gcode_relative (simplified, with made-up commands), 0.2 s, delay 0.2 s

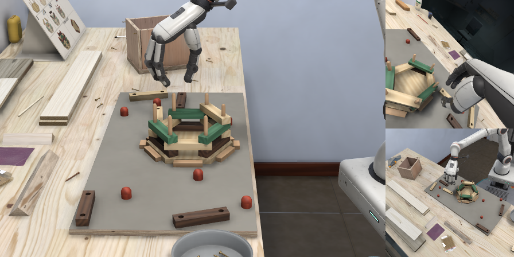R 563 -320 160, -2 1 -100, 99 11 -1, 39, tips 22 36 176, 30 97 178, 6 97 178, -18 98 172, -39 101 155. Base. Camera 829 1246 736, -18 -89 -42, -98 20 -1

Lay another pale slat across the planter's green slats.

G91 G1 X15.2 Y-19.8 Z-29.4 A-0.3 B-0.1 C-3.3 S39.1
